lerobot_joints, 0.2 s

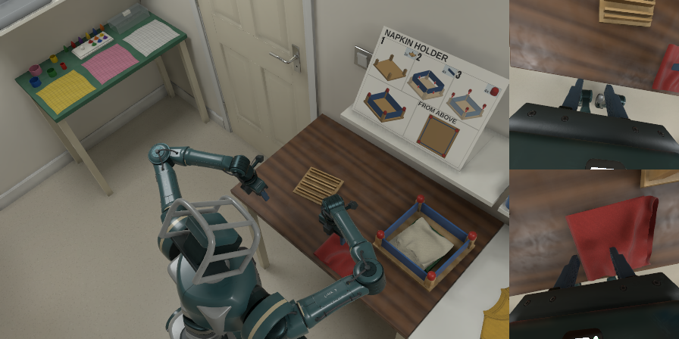R joints 97 22 -102 90 -85 83 65, 481 -76 819, 0 -5 -100, 2 -100 5, 56. L joints 117 64 -107 127 -84 76 -117, 395 220 901, 21 -13 -97, 0 -99 14, 40. Torso joints 264. Base. Camera -168 -658 2369, 33 53 -78, 73 -67 -14
{"right_j1.pos": 97.0, "right_j2.pos": 22.4, "right_j3.pos": -101.8, "right_j4.pos": 89.7, "right_j5.pos": -84.6, "right_j6.pos": 83.5, "right_j7.pos": 65.0, "right_grip.pos": 51, "left_j1.pos": 116.7, "left_j2.pos": 64.5, "left_j3.pos": -106.9, "left_j4.pos": 127.0, "left_j5.pos": -83.6, "left_j6.pos": 76.5, "left_j7.pos": -117.3, "left_grip.pos": 36, "t1.pos": 264.2, "forward.pos": 0.0, "left.pos": 0.0, "turn_left.pos": 0.0}

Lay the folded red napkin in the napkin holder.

{"right_j1.pos": 96.2, "right_j2.pos": 20.8, "right_j3.pos": -102.1, "right_j4.pos": 89.4, "right_j5.pos": -85.0, "right_j6.pos": 83.1, "right_j7.pos": 66.3, "right_grip.pos": 51, "left_j1.pos": 116.8, "left_j2.pos": 66.0, "left_j3.pos": -106.7, "left_j4.pos": 126.7, "left_j5.pos": -83.4, "left_j6.pos": 77.4, "left_j7.pos": -119.0, "left_grip.pos": 36, "t1.pos": 264.2, "forward.pos": 0.1, "left.pos": 0.1, "turn_left.pos": 0.0}
